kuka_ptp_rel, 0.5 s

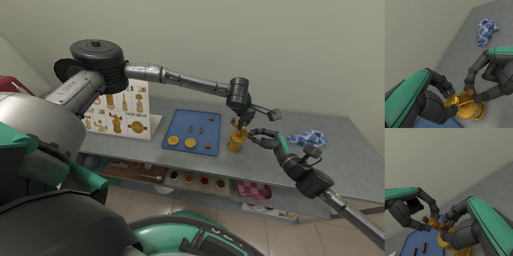R joints 21 55 -50 116 -15 -14 144, 476 -58 149, 24 92 -30, 97 -25 1, 11, tips 16 33 124, 23 59 126, 6 59 125, -10 43 55, -22 42 51. L joints 96 30 -103 104 54 -59 66, 502 -11 165, 0 0 -100, -93 36 0, 18, tips 15 -29 124, 24 -63 125, 6 -62 125, -10 -42 56, -22 -42 51. Torso joints 306. Base. Head 23 46. Camera 101 32 559, 59 27 -76, 39 -92 -2

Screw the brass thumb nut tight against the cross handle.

R: PTP_REL {A1 -0.07, A2 -0.10, A3 0.00, A4 -0.07, A5 -0.10, A6 0.00, A7 -0.02}
R: GRIP(0.0)
R: SET_thumb({thumb_x -0.2, thumb_y -1.4, thumb_z -0.1})
R: SET_index({index_x 0.2, index_y -1.0, index_z -0.8})
R: SET_middle({middle_x -0.9, middle_y 1.1, middle_z 0.8})
L: PTP_REL {A1 -2.78, A2 1.87, A3 3.31, A4 -11.80, A5 40.69, A6 11.89, A7 -74.24}
L: GRIP(3.4)
